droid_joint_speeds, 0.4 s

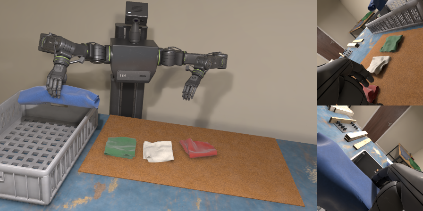R joints 122 57 -109 83 78 -67 41, 624 -379 264, 10 -3 -99, 97 -24 11, 58, tips 16 -2 105, 17 69 106, 3 68 106, -10 68 102, -23 64 91. L joints 94 83 -82 129 92 -52 8, 445 232 178, 13 -11 -99, -75 63 -17, 40, tips 13 -13 104, 18 -66 105, 3 -65 105, -11 -66 102, -23 -68 92. Torso joints 620. Base. Camera 1890 -283 807, -88 23 -41, 20 97 10

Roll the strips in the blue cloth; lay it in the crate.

[0.00, 0.00, 0.00, 0.00, 0.00, 0.00, 0.00, 0.47, 0.000, 0.000, 0.000, 0.000, 0.000, 0.000, 0.000, 0.000, 0.000, 0.000, 0.000, 0.000, 0.000, 0.000, 0.000, 0.00, 0.00, 0.00, 0.00, 0.00, 0.00, 0.00, 0.50, 0.000, 0.000, 0.000, 0.000, 0.000, 0.000, 0.000, 0.000, 0.000, 0.000, 0.000, 0.000, 0.000, 0.000, 0.000, 0.000, -0.008, -0.035, 0.028]
